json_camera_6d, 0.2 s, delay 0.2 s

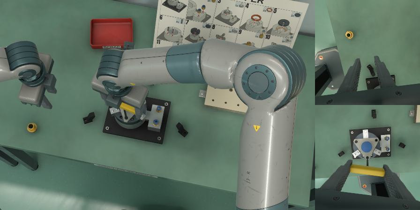R -90 6 1177, 0 32 95, 91 39 -13, 79. L -305 -20 1238, -1 32 95, 20 -93 31, 36. Base. Camera 1328, 1 -32 -95
{"right": {"position": [-0.090, 0.006, 1.177], "rotation": [0.405, -0.866, 0.293, 0.914, 0.385, -0.125], "gripper": 0.079}, "left": {"position": [-0.305, -0.020, 1.238], "rotation": [-0.980, -0.191, 0.059, 0.200, -0.928, 0.313], "gripper": 0.036}, "base": [0.000, 0.000, 0.000]}

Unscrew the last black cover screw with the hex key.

{"right": {"position": [-0.089, 0.006, 1.178], "rotation": [-0.643, -0.726, 0.242, 0.766, -0.608, 0.212], "gripper": 0.069}, "left": {"position": [-0.305, -0.020, 1.237], "rotation": [-0.980, -0.191, 0.059, 0.200, -0.928, 0.313], "gripper": 0.036}, "base": [0.000, 0.000, 0.000]}
